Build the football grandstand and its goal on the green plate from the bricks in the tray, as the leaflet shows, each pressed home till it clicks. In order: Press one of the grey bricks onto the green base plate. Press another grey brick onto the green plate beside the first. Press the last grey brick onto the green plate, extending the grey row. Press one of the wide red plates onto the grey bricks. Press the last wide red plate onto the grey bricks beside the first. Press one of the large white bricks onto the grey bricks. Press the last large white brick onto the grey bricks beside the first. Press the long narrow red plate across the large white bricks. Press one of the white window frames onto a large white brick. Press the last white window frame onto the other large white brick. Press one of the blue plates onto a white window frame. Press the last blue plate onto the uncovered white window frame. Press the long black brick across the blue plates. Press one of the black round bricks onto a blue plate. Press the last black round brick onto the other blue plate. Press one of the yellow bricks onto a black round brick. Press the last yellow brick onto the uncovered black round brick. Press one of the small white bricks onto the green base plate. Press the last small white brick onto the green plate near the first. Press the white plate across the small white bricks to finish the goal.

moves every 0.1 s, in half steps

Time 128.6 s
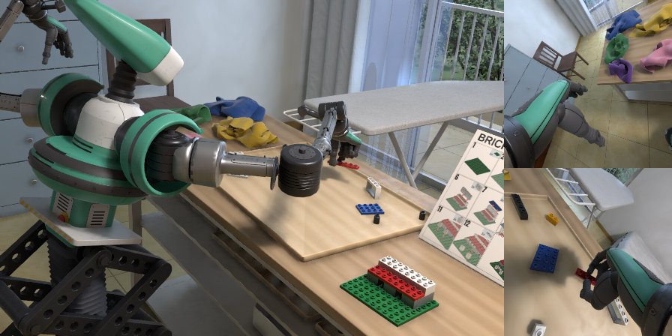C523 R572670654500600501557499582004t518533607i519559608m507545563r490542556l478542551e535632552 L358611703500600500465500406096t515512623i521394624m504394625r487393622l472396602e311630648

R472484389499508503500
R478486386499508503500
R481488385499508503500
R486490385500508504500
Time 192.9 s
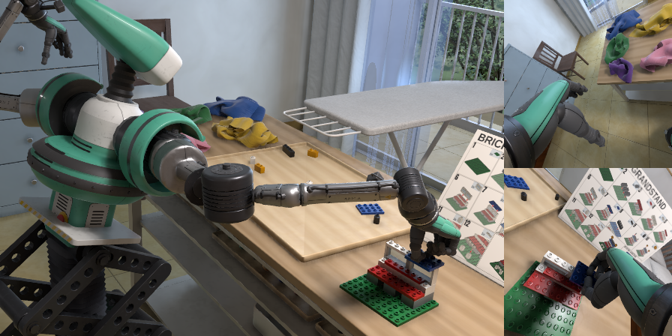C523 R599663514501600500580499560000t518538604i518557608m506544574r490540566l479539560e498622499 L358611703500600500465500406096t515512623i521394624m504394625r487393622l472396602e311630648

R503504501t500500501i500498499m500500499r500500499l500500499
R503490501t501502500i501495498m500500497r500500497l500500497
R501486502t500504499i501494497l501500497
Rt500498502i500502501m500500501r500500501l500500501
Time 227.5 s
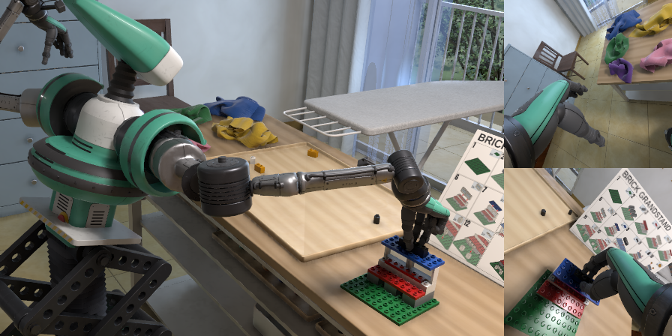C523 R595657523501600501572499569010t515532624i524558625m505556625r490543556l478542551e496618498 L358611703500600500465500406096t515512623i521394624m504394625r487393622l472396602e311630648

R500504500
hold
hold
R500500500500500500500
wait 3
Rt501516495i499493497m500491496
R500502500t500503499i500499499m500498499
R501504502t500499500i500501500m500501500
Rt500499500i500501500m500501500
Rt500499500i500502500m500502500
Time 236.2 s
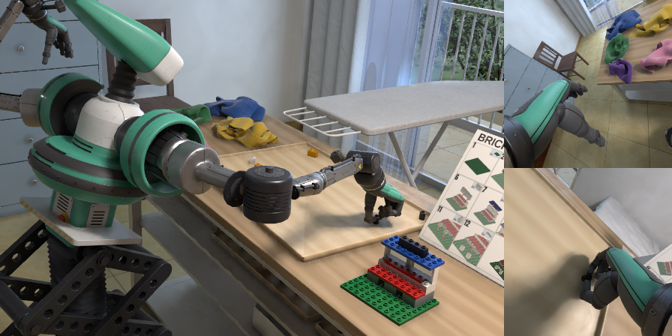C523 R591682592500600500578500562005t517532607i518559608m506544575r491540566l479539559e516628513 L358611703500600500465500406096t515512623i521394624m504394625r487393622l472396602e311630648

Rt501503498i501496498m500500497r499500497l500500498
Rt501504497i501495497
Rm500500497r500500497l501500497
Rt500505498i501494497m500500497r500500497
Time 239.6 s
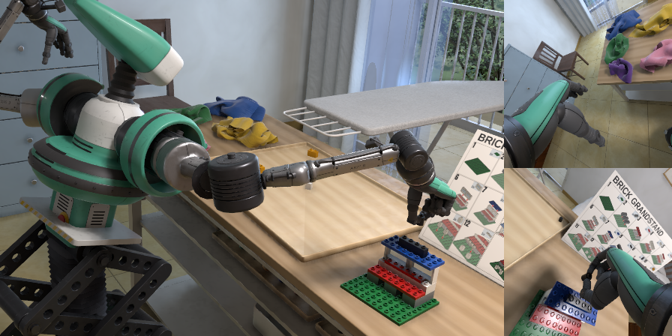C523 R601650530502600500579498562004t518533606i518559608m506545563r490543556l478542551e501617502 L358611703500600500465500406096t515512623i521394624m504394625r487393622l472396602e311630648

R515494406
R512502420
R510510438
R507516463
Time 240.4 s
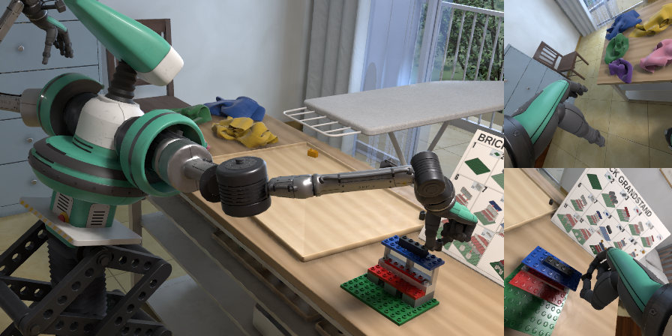C523 R604653510502600500578498562004t518533606i518559608m506545563r490543556l478542551e505620503 L358611703500600500465500406096t515512623i521394624m504394625r487393622l472396602e311630648

hold
R499504503
R500508504
R499510503t499503499i501493497
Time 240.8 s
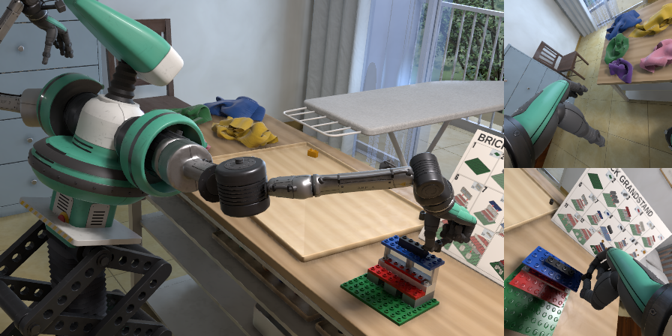C523 R604654511502600500578498562004t518533606i518559608m506545563r490543556l478542551e504620503 L358611703500600500465500406096t515512623i521394624m504394625r487393622l472396602e311630648

R498512501
R499516498
R500516500
R500516500
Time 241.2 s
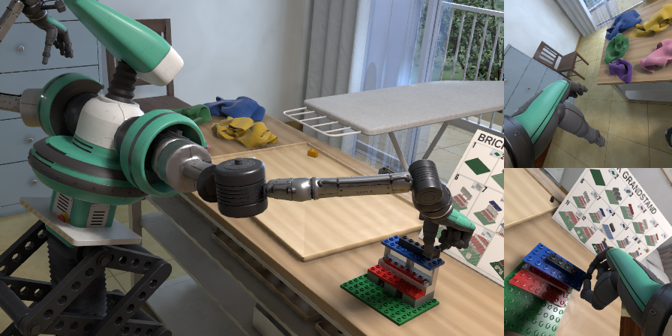C523 R604657511502600500579498562004t517533606i518559608m506545563r490543556l478542551e504620503 L358611703500600500465500406096t515512623i521394624m504394625r487393622l472396602e311630648

R500514500
R500512500
R500508500
R500506500
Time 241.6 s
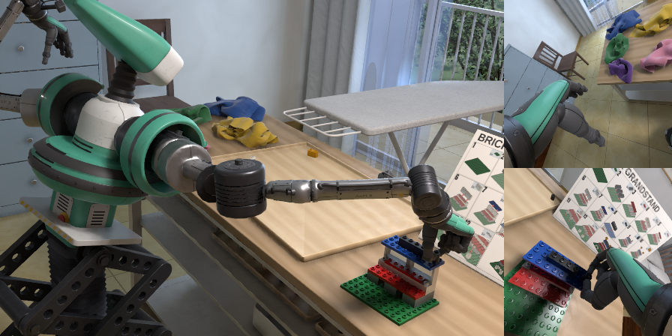C523 R604660511502600500579498562004t517533606i518559608m506545563r490543556l478542551e503621502 L358611703500600500465500406096t515512623i521394624m504394625r487393622l472396602e311630648

R500506500
hold
hold
Rt501505498i502492496
R501502497t501508496i502489493
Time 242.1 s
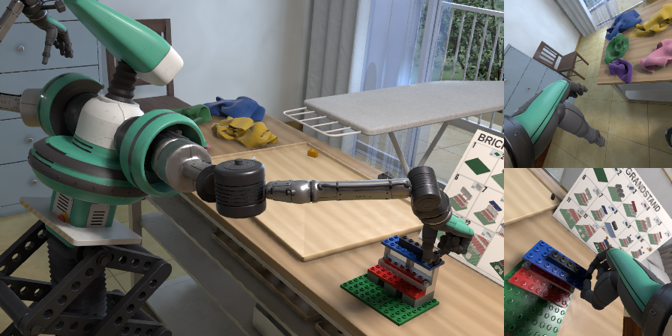C523 R604660511502600500579498562004t517533606i518559608m506545563r490543556l478542551e503621502 L358611703500600500465500406096t515512623i521394624m504394625r487393622l472396602e311630648

R502502499
Rt501509496
R501500502
R499500503
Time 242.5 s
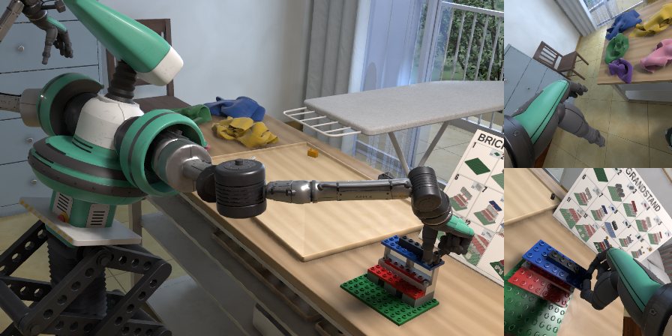C523 R604660511502600500579498562004t517533606i518558608m506545563r490543556l478542551e503621502 L358611703500600500465500406096t515512623i521394624m504394625r487393622l472396602e311630648

R497500503
hold
R497500499
R499500496
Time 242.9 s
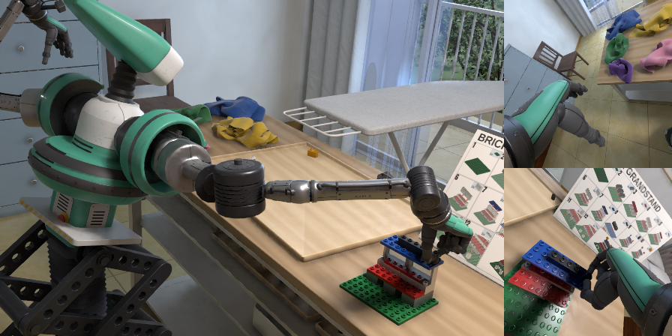C523 R604660511502600500579498562004t517533606i518559608m506545563r490543556l478542551e503620502 L358611703500600500465500406096t515512623i521394624m504394625r487393622l472396602e311630648

R500500496
R500500496t501505498i502492496
R502500499t500503499i501494497
R503502501
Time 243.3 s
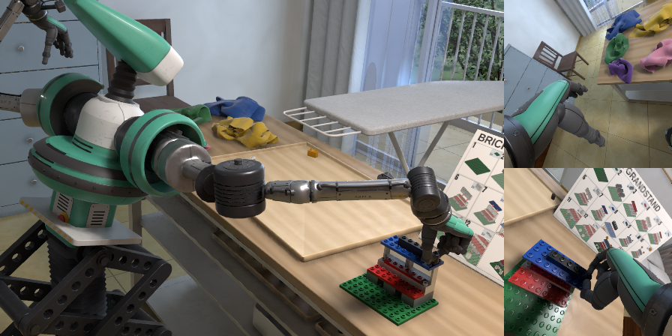C523 R604660511502600500579498562004t517533606i518559608m506545563r490543556l478542551e503621502 L358611703500600500465500406096t515512623i521394624m504394625r487393622l472396602e311630648

R501504502
R501506502
Rt500504498i501493496
R503506501t501506497i502492495
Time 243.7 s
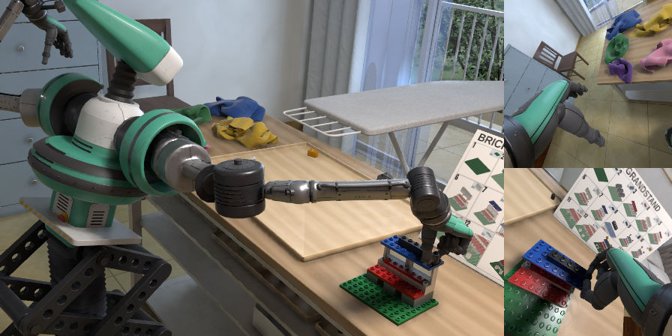C523 R604660511503600500579498562004t517533606i518558608m506545563r490543556l478542551e503621502 L358611703500600500465500406096t515512623i521394624m504394625r487393622l472396602e311630648

Rt501507497i502491495
R500504500t501508497i502490495
Rt501509496i502489494
hold
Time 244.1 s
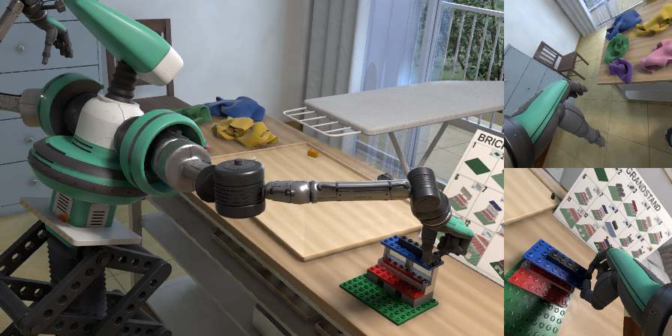C523 R604661511503600500579498562004t517533606i519558608m506545563r490543556l478542551e503621502 L358611703500600500465500406096t515512623i521394624m504394625r487393622l472396602e311630648

hold
R503508501
R503512501
R503512501
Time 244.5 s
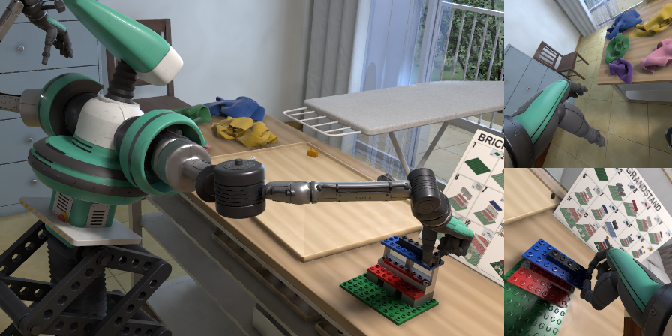C523 R604661511503600500579498562004t517533606i520558608m506545563r490543556l478542551e503621502 L358611703500600500465500406096t515512623i521394624m504394625r487393622l472396602e311630648

hold
R503508501
R503506501
hold
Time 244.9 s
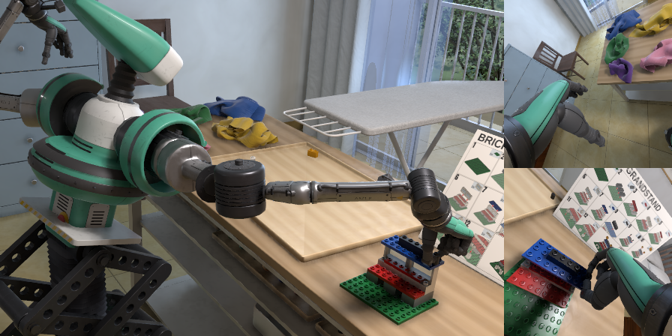C523 R604661511503600500579498562004t517533606i520559608m506545563r490543556l478542551e503621502 L358611703500600500465500406096t515512623i521394624m504394625r487393622l472396602e311630648

hold
R502500499
hold
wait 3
R500502500t501506497i500493496
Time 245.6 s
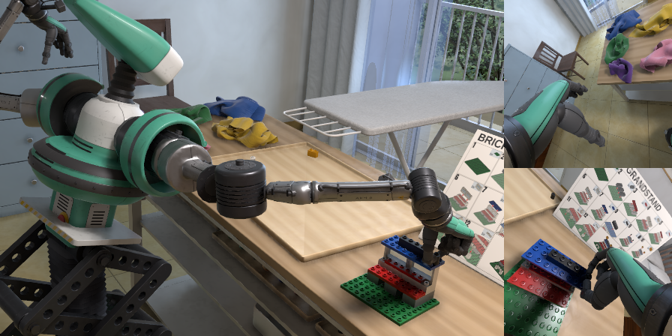C523 R604661511502600500578498562004t517533606i520558608m506545563r490543556l478542551e504621503 L358611703500600500465500406096t515512623i521394624m504394625r487393622l472396602e311630648

R500504500t500501499i500498499
R500506500t500499500i500501500
Rt500498500
Rt500497501i500502500
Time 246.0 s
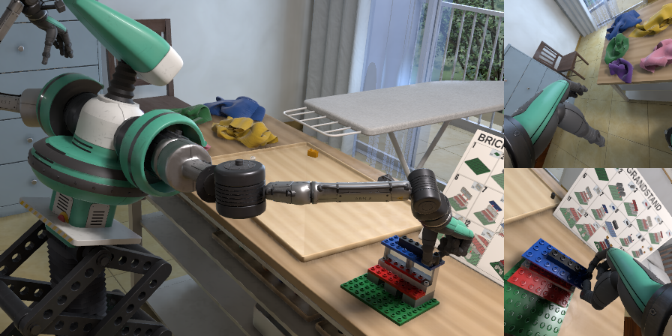C523 R604661511503600500579498562006t517532606i519560608m506545563r490543556l478542551e503621502 L358611703500600500465500406096t515512623i521394624m504394625r487393622l472396602e311630648

Rt500497501i500502500
Rt500495500i500506500m500499503r500499502l500499501
Rt500496501i499505500m500499506r501496503l501498505
Rt500498500m500500506r500499505l500499503
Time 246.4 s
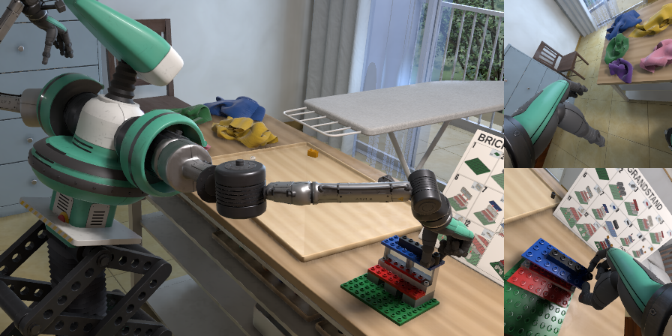C523 R604662511502600500578498562013t517527607i519566608m506543567r490540558l478540554e503621502 L358611703500600500465500406096t515512623i521394624m504394625r487393622l472396602e311630648

Rt501501500m500500506r500499503l501499505
Ri499500500m500500506r500501505l501499504
hold
R500496500r500501503l500500502
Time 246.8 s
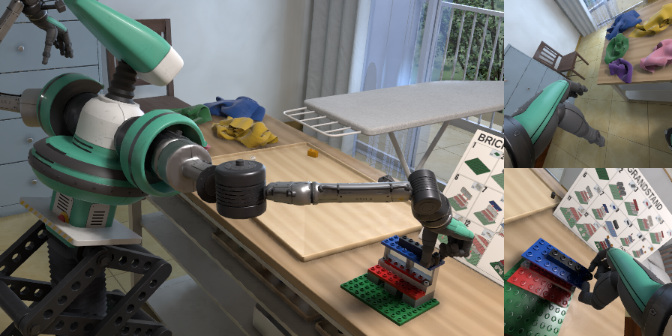C523 R604662511502600500579498562012t518528607i518566608m506544574r490541564l479539558e503621502 L358611703500600500465500406096t515512623i521394624m504394625r487393622l472396602e311630648

R500494500r500500502l500500501
R500488500
R500480500
R500472500r500499501
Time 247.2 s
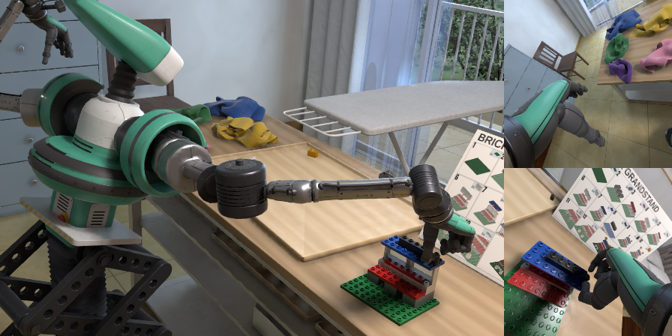C523 R604659511502600500579498562012t518528607i517566608m506544574r490541565l478539559e504621503 L358611703500600500465500406096t515512623i521394624m504394625r487393622l472396602e311630648

R500474500
R499478498
hold
hold
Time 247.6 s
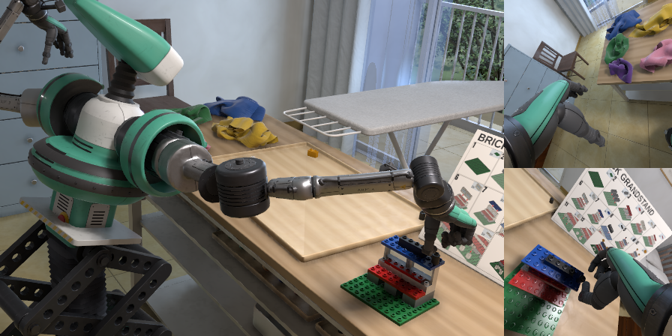C523 R604655511502600500579498562012t518528607i517566608m506544574r490540566l479539559e504620503 L358611703500600500465500406096t515512623i521394624m504394625r487393622l472396602e311630648

hold
Ri500500501
Rt500496506i498505508
Rt500484515i497519516
Rt501473517i498532515
Rt499469510i500531506
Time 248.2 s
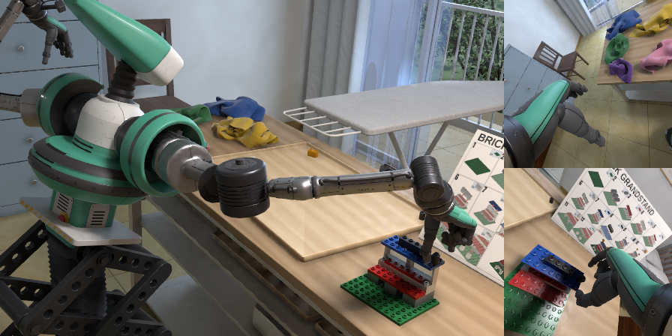C523 R604655511502600500579498562047t518507624i514594626m506544574r490540566l479539559e504620503 L358611703500600500465500406096t515512623i521394624m504394625r487393622l472396602e311630648

Rt498476502
Rt497488499i501506498
Rt498494499
hold
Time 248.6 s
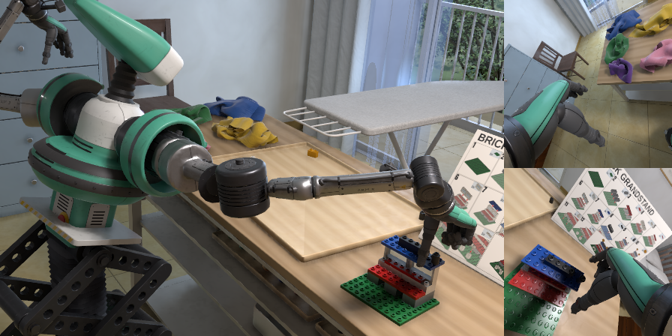C523 R604655511502600500579498562069t515489623i515601625m506544574r490540566l479539559e504620503 L358611703500600500465500406096t515512623i521394624m504394625r487393622l472396602e311630648

hold
hold
hold
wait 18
Re502512499
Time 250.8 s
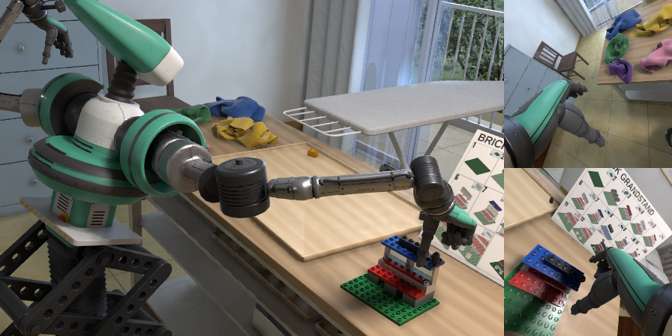C523 R604655511502600500579498562070t515488623i515601625m506544574r490540566l479539559e504620503 L358611703500600500465500406096t515512623i521394624m504394625r487393622l472396602e311630648

Re506522500
Re504524500
Re507522502
Re505522502
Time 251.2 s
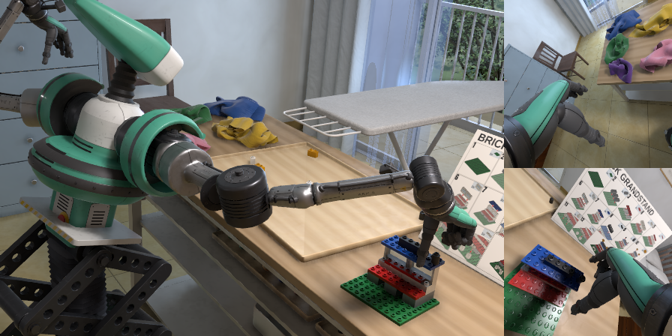C523 R604655511502600500578498562070t515488623i515602625m506544574r490540566l479539559e505625503 L358611703500600500465500406096t515512623i521394624m504394625r487393622l472396602e311630648

Re503522503
Re508520503
hold
Re508518503
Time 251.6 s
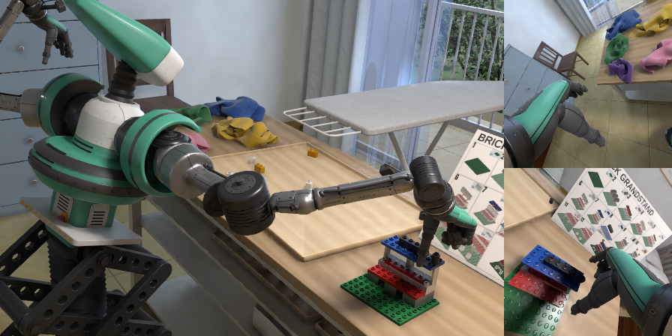C523 R604655511502600500579498562070t515488623i515602625m506544574r490540566l479539559e506629504 L358611703500600500465500406096t515512623i521394624m504394625r487393622l472396602e311630649

hold
Re508518503
hold
hold
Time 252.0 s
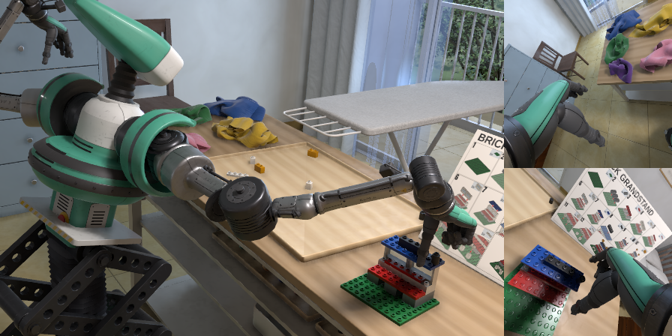C523 R604655511502600500578498562070t515488623i515602625m506544574r490540566l479539559e507632505 L358611703500600500465500406096t515512623i521394624m504394625r487393622l472396602e311630648

hold
hold
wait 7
R493484505500502500500t500506501i500499500
R484470515500506500500t500513502i500493501
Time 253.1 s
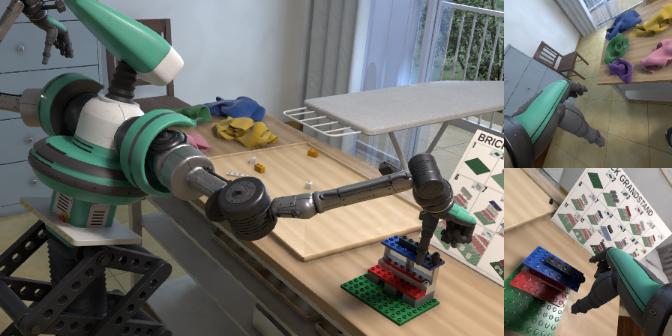C523 R603653512502600500579498561065t515491623i516599626m506544574r490540566l479539559e507632504 L358611703500600500465500406096t515512623i521394624m504394625r487393622l472396602e311630648

R466462534500512500500t500517501i500489500
R450464554500516500500t500514501
R439470569501522502500t500512500e450522470
R434478579501526502500t500513500i500495499
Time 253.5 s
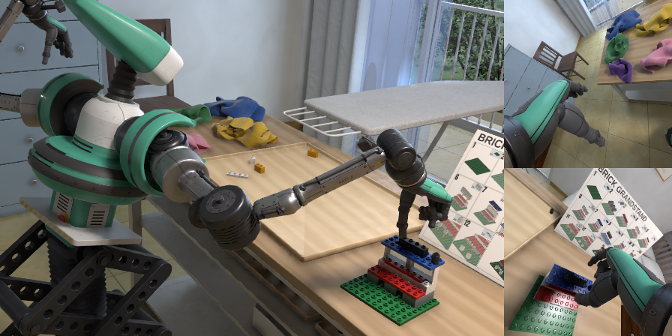C523 R593646523502600500587498550042t515509625i516589625m506544574r490540566l479539559e499634499 L358611703500600500465500406096t515512623i521394624m504394625r487393622l472396602e311630648

R437486586501528502500t500513500i500489500
R441490591501530502500t500511500i500488500
R449496595501532502500t500509500i500488500
R458500598501534502500t500508500i500488500e510494505
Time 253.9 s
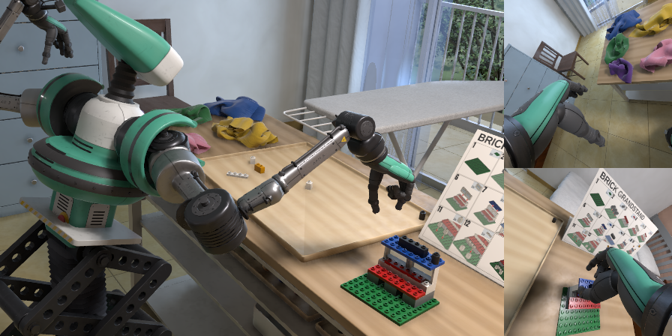C523 R581645543502600499596498530021t515523625i516575625m506544574r490540566l479539559e493635496 L358611703500600500465500406096t515512623i521394624m504394625r487393622l472396602e311630649

R472506599501536502500t500498500i500498500e532492516
R484508598501536502500t500506499i500492499m500500499r500500499l500500499
R498512595501536504500t500503500i500496500m500500501r499500500l500500501
R514514591501538502500t500505499i500495499m499500500r499500500l501500500
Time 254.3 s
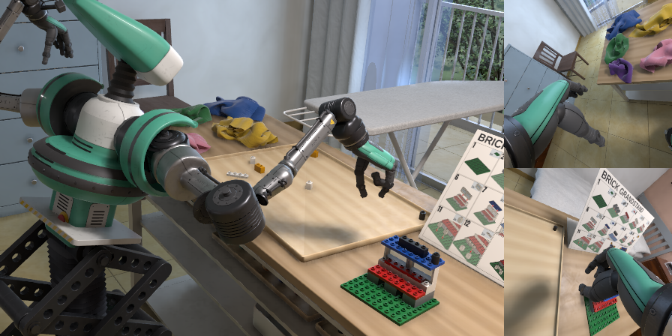C523 R579647563501600499600499504013t515527624i516567625m506544574r490540566l478539559e502632500 L358611703500600500465500406096t515512623i521394624m504394625r487393622l472396602e311630648

R530518589501538502500t501511497i501489497m500500498r500501498l501500498
R544520586503538501500t500501500i500498500m500500501r501500500l501500500
R559524580502536499500t500505499i500495499m500500499r500500499l500500499
R569526574500534500500t499494502i499505502m500500501r500500502l500500502
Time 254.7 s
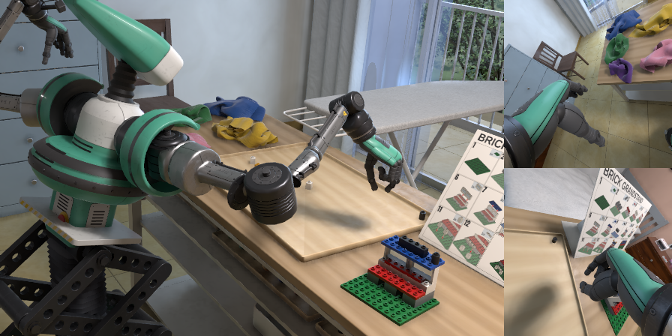C523 R589651580500600500597500477005t516533623i516561624m506543573r490540565l479539558e518628515 L358611703500600500465500406096t515512623i521394624m504394625r487393622l472396602e311630648

R578528569500534500500i499504501m500500501r500500501l500500501
R583530560500532500500
R589534553501528497500t500498500e547494600
R591536546501526497500
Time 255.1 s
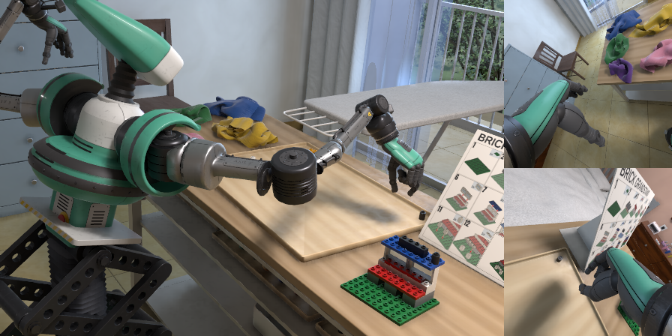C523 R607658593499600500590501456012t515528624i515566625m506543575r490540566l479539559e530627536 L358611703500600500465500406096t515512623i521394624m504394625r487393622l472396602e311630648

R589536541501524497500
R582542535499520498500
R565542524499516498500
R549540515501512497500
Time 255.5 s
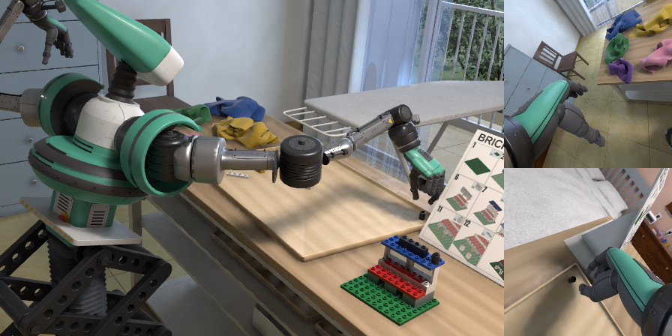C523 R622667599499600499583501444013t515527624i515566625m506543575r490540566l479539559e535628557 L358611703500600500465500406096t515512623i521394624m504394625r487393622l472396602e311630648

R528532506
R513522501501502497500
R506508498
hold
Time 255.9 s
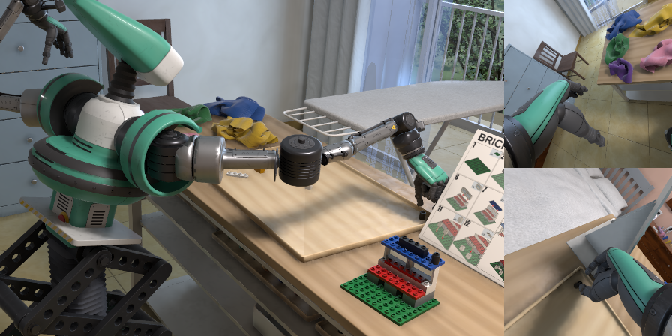C523 R625671600500600500582500442013t515527624i515566625m506543575r490540566l479539559e535630563 L358611703500600500465500406096t515512623i521394624m504394625r487393622l472396602e311630649

hold
hold
R496502501500502500500t500498500i500502500
R493506503500506500500
R489506504500506500500
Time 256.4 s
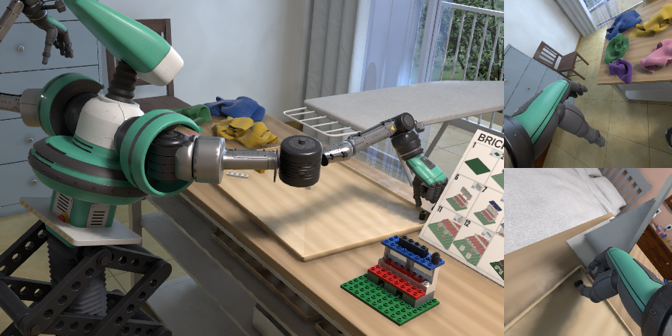C523 R624672601500600500580500440015t515526624i515568625m506543575r490540566l479539559e535630563 L358611703500600500465500406096t515512623i521394624m504394625r487393622l472396602e311630649

R488506502500506500500
R494512500
R498520501
R500522500
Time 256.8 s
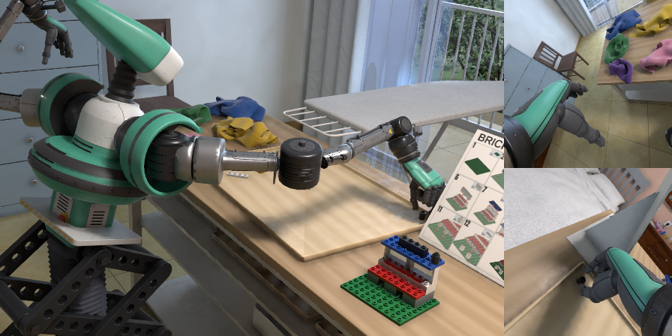C523 R622675601500600500579500439015t515526624i515568625m506543575r490540566l479539559e535631562 L358611703500600500465500406096t515512623i521394624m504394625r487393622l472396602e311630649

R500520500
R500514500
R500510500
hold
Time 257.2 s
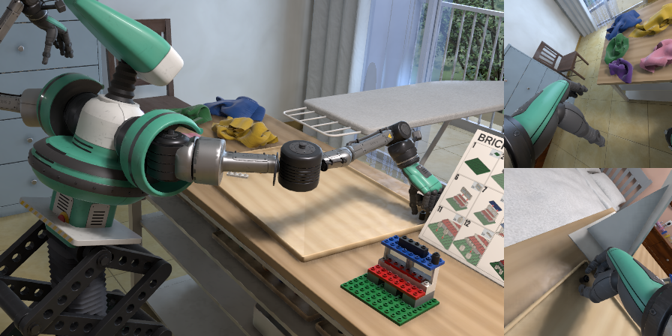C523 R622678601500600500579500439015t515526624i515568625m506543575r490540566l479539559e535632562 L358611703500600500465500406096t515512623i521394624m504394625r487393622l472396602e311630649

hold
hold
Rt500505500i500495500
hold
Rt500505500i500495500
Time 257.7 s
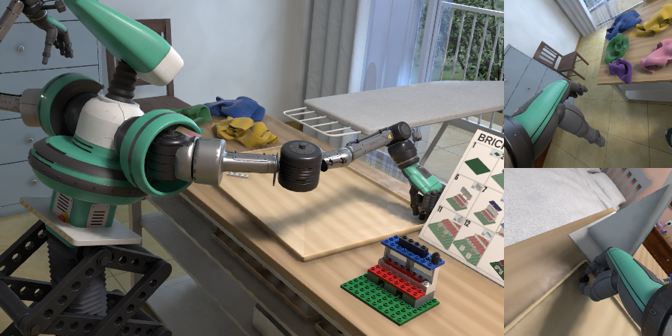C523 R622678601500600500579500439009t515530624i515564625m506543575r490540566l479539559e535633562 L358611703500600500465500406096t515512623i521394624m504394625r487393622l472396602e311630649

Rt500504500i500495500
Rt500504500i500495500
Rt500504500i500495500
Rt500502499i500497499
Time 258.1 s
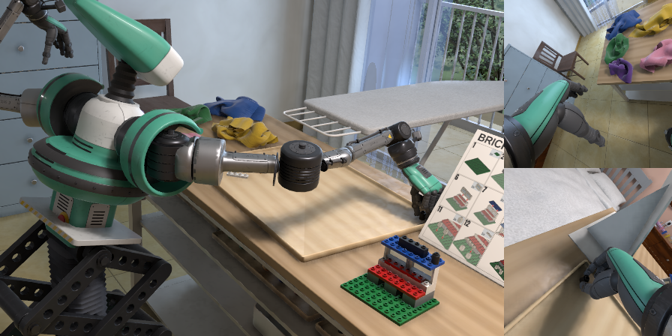C523 R623678601500600500579500439005t515532625i515560626m506543575r490540566l479539559e535633562 L358611703500600500465500406096t515512623i521394624m504394625r487393622l472396602e311630649

Rt501507498i501492497m500500498r500500499l500500499
Rt501512496i502488495m500500497r500500497l500500497
Rt501514495i502487495m500500497l501500497
Rt501515496m500500497r500500497
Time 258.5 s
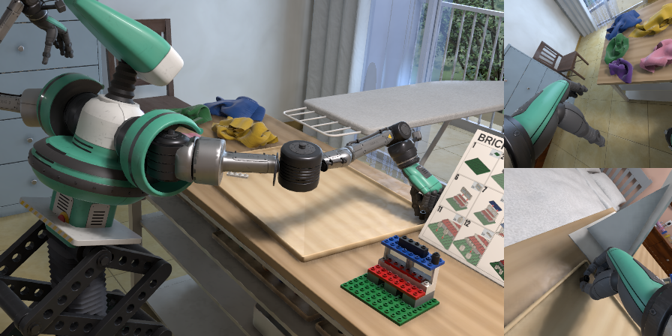C523 R623678601500600500579500439003t515533624i516558625m506544572r490540563l479539557e535633562 L358611703500600500465500406096t515512623i521394624m504394625r487393622l472396602e311630649

Rt502514496m500500497r500500497l501501498
Rm500500497l500500498
R500496500i502487496m500500497r500500497l500500498
R494494502m500500497r500500497l500500498
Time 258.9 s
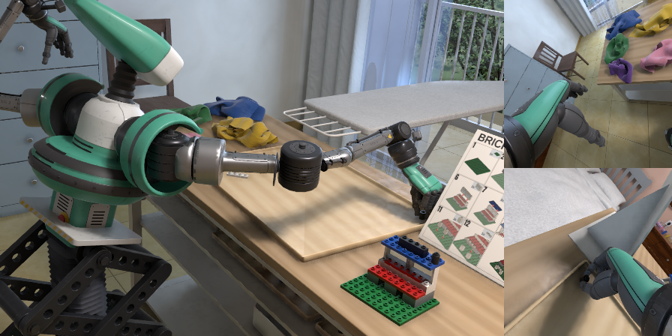C523 R622678601500600500579500439003t515533624i516559625m507544568r490540560l479540554e535633562 L358611703500600500465500406096t515512623i521394624m504394625r487393622l472396602e311630649

R485496506
R481498505m500500497r500501498l500501498
R484500504
R491500504
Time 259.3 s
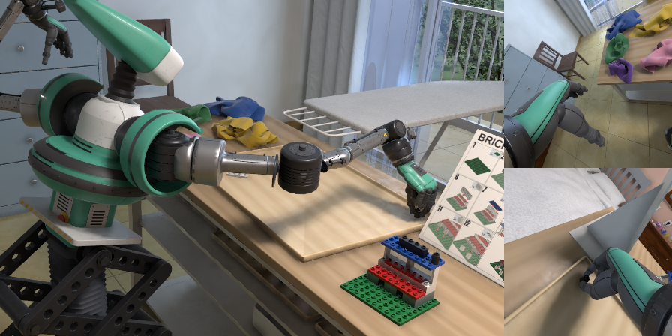C523 R619677602500600500579500439003t515533624i516559625m507544565r491541558l479541552e535633559 L358611703500600500465500406096t515512623i521394624m504394625r487393622l472396602e311630649

R496504501m500501498r499501499l500501499
R500504500
hold
R500500500m500500499r500501499
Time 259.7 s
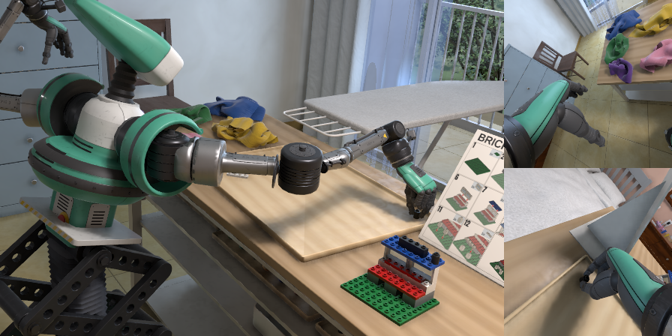C523 R619678602500600500579500439004t515533624i516559625m507545563r490542557l478541551e535633559 L358611703500600500465500406096t515512623i521394624m504394625r487393622l472396602e311630649

Re500492500
hold
hold
hold
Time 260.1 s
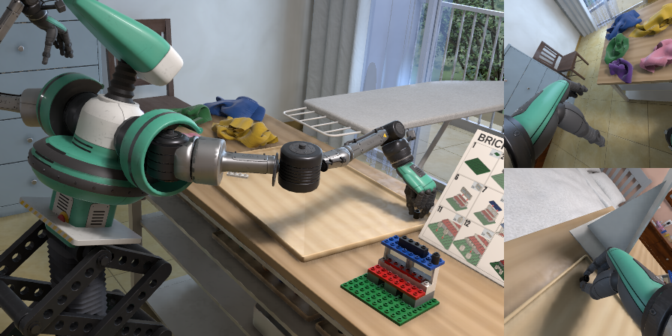C523 R619678602500600500579500439004t515533624i516559625m507545563r490542556l478541551e535632559 L358611703500600500465500406096t515512623i521394624m504394625r487393622l472396602e311630648

Rt501507498i501493498
Rt501500500i500499500
Rt500499500i500501500
Rt500499500i500502500
Rt500498500i500502500
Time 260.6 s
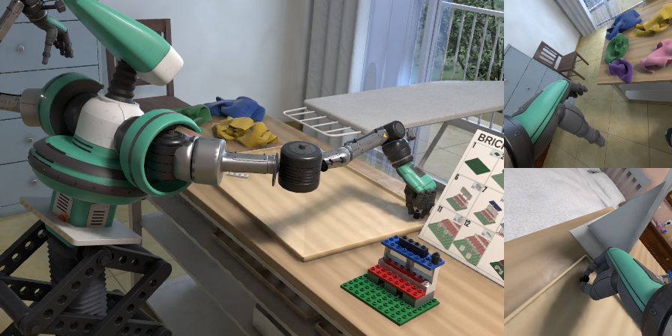C523 R619678602500600500579500439007t515531624i516561626m507545563r490542556l478541551e535632559 L358611703500600500465500406096t515512623i521394624m504394625r487393622l472396602e311630648

Rt500497500i500503500
Rt500496500i499505500m500499504r500500503l500499501
Rt500498500r500499504l501498505
Rm500499508r500497504l500499504
